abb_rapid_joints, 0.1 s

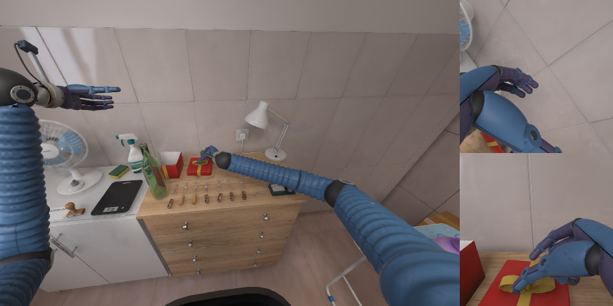R joints 62 30 -74 99 9 -47 115, 839 75 74, 36 69 -63, 93 -28 23, 24, tips 16 13 144, 15 69 142, 6 36 78, -9 31 70. L joints 45 35 3 124 44 -93 116, 706 339 468, 65 -74 -17, -64 -66 39, 116, tips 15 27 139, 23 -111 142, 6 -111 142, -11 -112 137. Torso joints 388. Camera 96 -8 604, 82 -10 -56, -12 -99 0
T_ROB_R: MoveAbsJ [61.8,29.5,-73.5,98.8,9.3,-47.0,114.8], vmax, fine, tool0;
T_ROB_R: g_MoveTo 24.0;
T_ROB_R: Set_thumb [16.1,13.3,144.5];
T_ROB_R: Set_index [15.1,68.9,141.9];
T_ROB_R: Set_middle [6.1,35.6,77.6];
T_ROB_R: Set_ring [-8.7,31.3,70.0];
T_ROB_L: MoveAbsJ [45.3,34.8,2.8,124.3,43.9,-93.0,116.2], vmax, fine, tool0;
T_ROB_L: g_MoveTo 116.2;
T_ROB_L: Set_thumb [15.1,26.8,138.8];
T_ROB_L: Set_index [23.1,-110.9,142.2];
T_ROB_L: Set_middle [6.0,-110.8,142.1];
T_ROB_L: Set_ring [-10.5,-111.5,137.5];
Set_torso [388.4];

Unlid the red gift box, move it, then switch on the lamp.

T_ROB_R: MoveAbsJ [64.5,30.1,-73.7,100.3,12.2,-48.7,114.2], vmax, fine, tool0;
T_ROB_R: g_MoveTo 23.5;
T_ROB_R: Set_thumb [15.2,13.8,144.4];
T_ROB_R: Set_index [15.1,69.0,141.9];
T_ROB_R: Set_middle [6.3,35.5,78.7];
T_ROB_R: Set_ring [-8.7,31.2,69.8];
